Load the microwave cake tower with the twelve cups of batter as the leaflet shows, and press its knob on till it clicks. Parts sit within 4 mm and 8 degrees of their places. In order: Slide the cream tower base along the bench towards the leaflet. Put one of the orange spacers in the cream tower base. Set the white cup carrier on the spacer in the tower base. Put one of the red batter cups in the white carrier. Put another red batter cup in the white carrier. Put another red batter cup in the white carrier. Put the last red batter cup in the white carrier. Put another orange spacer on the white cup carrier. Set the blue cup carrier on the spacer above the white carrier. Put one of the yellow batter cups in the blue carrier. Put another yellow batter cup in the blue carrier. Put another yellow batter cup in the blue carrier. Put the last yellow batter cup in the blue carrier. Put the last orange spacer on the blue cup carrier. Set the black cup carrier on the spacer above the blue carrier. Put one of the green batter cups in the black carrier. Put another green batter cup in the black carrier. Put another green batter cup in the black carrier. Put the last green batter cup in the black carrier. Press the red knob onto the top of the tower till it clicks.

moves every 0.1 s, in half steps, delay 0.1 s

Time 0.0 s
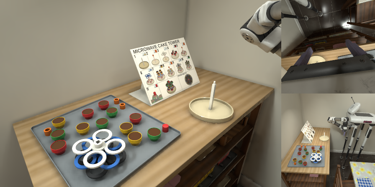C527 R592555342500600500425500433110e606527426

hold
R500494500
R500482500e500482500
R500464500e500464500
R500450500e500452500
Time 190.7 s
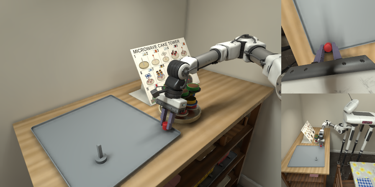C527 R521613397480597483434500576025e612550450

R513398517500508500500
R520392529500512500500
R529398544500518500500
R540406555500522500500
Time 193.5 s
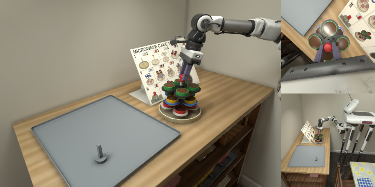C527 R542578433475597495481500598025e646535440

R496510498
R500512500
R500510500
hold
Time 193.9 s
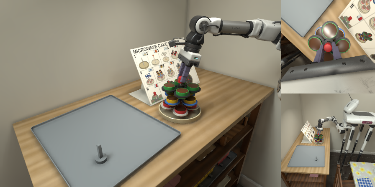C527 R541580433475597496481500598025e645536440

hold
hold
R500504500
R500510500
R500514500
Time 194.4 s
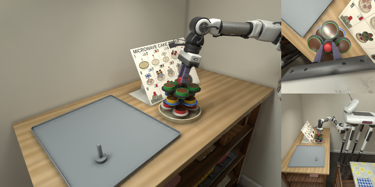C527 R541581433475597496481500598025e645536440

R498516500
R498520500
R498524500
hold
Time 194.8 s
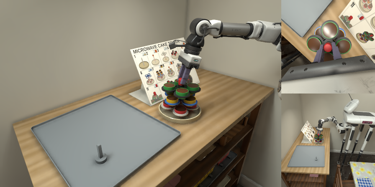C527 R541582433474596496481499598025e646537440

hold
R498522500498500498500
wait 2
R498516500
R500510500
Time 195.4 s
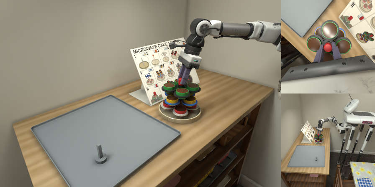C527 R541582433474596496481499598025e646537440

R500506500
R500500500
R500498500
R500496500
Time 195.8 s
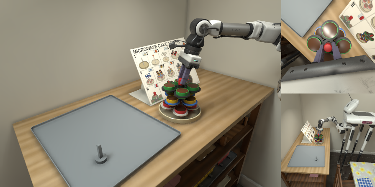C527 R541582433474597496481499598025e646537440

hold
hold
R500496500500500500517
hold
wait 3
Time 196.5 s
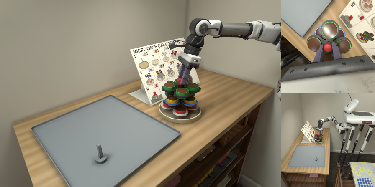C527 R541582433474597496481499598033e646537440

hold
R500494500
R500482500
R506460502
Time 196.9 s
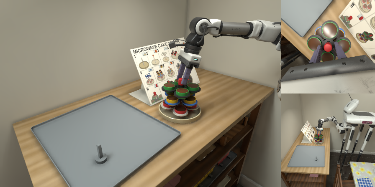C527 R541580433474597496481500598042e646536440

R516438503
R532424506
R547424509
R547440509
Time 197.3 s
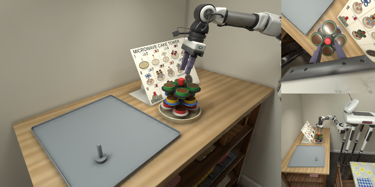C527 R545568434474597496481499598042e648532438

R534462506
R518482503
R510492501
R504496502
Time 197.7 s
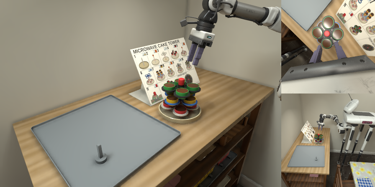C527 R552561435474597496481499598042e653530434

hold
hold
R500500500
hold
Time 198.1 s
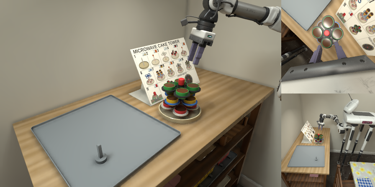C527 R552560435474597495481500598042e654530434

hold
hold
hold
hold
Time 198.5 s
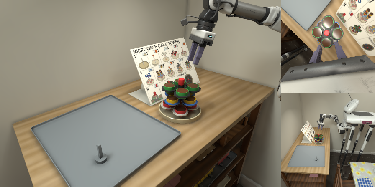C527 R552560435475597496481500598042e654530434

done
